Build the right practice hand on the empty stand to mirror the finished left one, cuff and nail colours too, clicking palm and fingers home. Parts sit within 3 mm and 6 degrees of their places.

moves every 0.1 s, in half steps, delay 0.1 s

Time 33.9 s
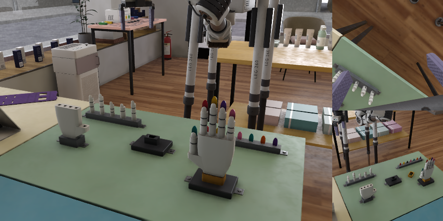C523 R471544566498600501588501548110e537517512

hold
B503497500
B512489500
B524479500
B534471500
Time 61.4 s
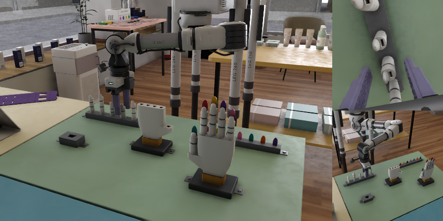C523 R460605498500600500541500591048e550541495

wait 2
R500500500500500500460
R502500499500500500460
R503500501500500500460
hold
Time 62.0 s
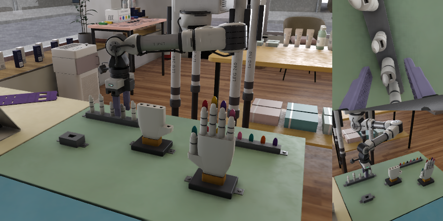C523 R461606498500600500541500591048e550542495

R500500500500500500460
R500498500500500500468
R500482500
R500462500
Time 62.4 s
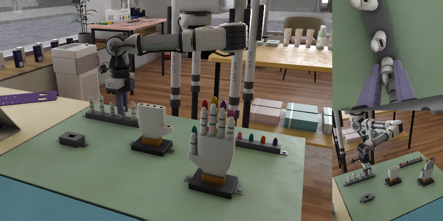C523 R461605498500600500541500591018e551542495

R501438497
R505422491
R515406479
R527400465
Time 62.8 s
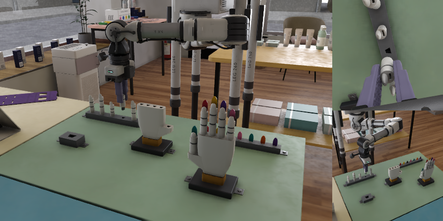C523 R461592497500600500541500591018e551536497

R540404449
R551416436
R562436425
R567452416
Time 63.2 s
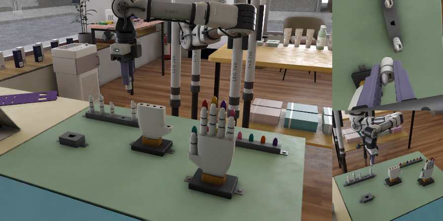C523 R470574486500600500541500591018e557529500

R571468410
R572480408
R575494409
R575504409
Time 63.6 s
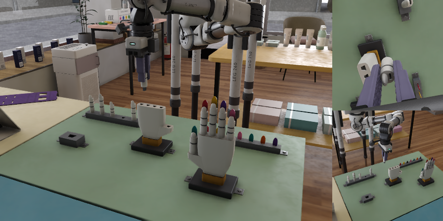C523 R484568468500600500541500591018e564528503

R571514410
R565522417
R550532438
R532538461
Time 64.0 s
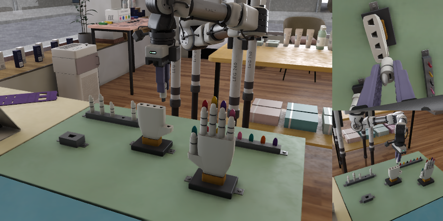C523 R498571451500600500541500591018e568531504

R514546481
R504552494500500500500
R500552500
R500544500
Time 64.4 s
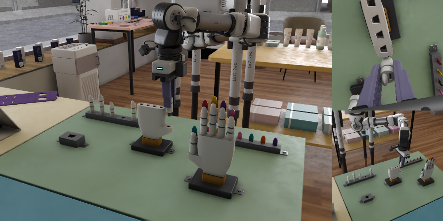C523 R501580447500600500541500591018e570536504

R500526500
hold
hold
R500500500
hold
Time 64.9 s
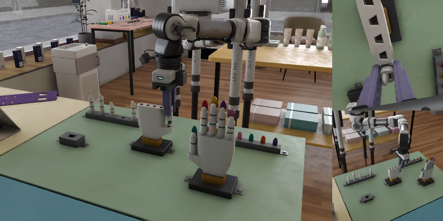C523 R501585447500600500541500591018e570539503

R498504501
R496512502
R496518502500502500500
R498518501
R500518500
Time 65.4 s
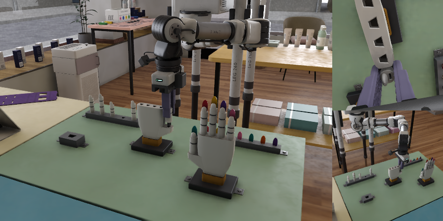C523 R500587447500600500541500591018e570540503

R500518500
R500514500
hold
hold
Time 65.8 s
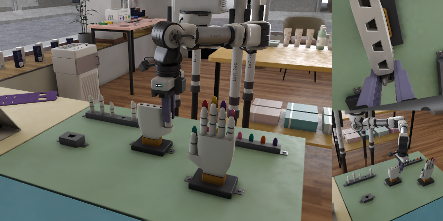C523 R500590447500600500542500591018e571541503

R500512500
R500518500
R500526500
R500534500
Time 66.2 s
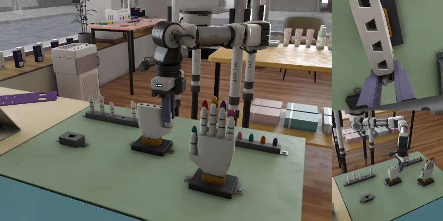C523 R500590448499600499541501591018e571542503

R500536500
R500538500
hold
R500536500
R500526500
R500514500
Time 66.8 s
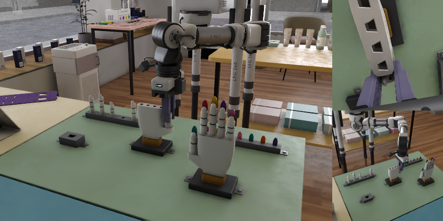C523 R500590448499600499541501591018e571542503

R500504500
R500496500502500499500
R500494500
hold
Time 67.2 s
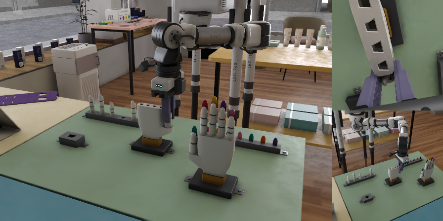C523 R500590447500600500541500591018e571542503

hold
R500498500502500499516
R500500500
hold
R500498500
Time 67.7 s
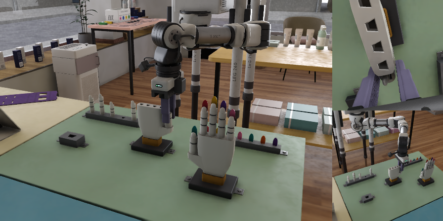C523 R500590447500600500541500591032e571541503

R501480502
R503454503
R508422503
R513404505
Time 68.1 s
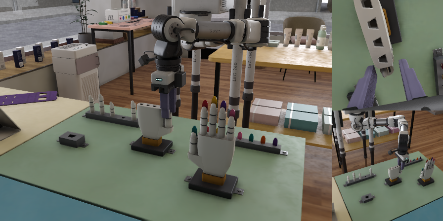C523 R501584448500600500542500591034e570539503

R522392511
R532392515
R543396519
R552404522
